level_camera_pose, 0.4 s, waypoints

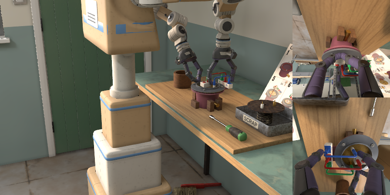R 318 454 1478, 0 100 0, -93 0 -36, 90, tips 0 -56 146, 0 51 147. L 223 469 1532, 36 82 -45, 79 -1 62, 0, tips 0 6 144, 0 -4 145. Base. Camera 591, 0 34 94, 100 1 0
R580613619500600500407500464090t500500500i500500500 L556617633536582455579499562000t500500500i500500500 B500500500

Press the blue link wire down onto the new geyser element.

R580608619500600500407500464089t500502500i500502500 L556619633536582455579500562000t500479487i500534477
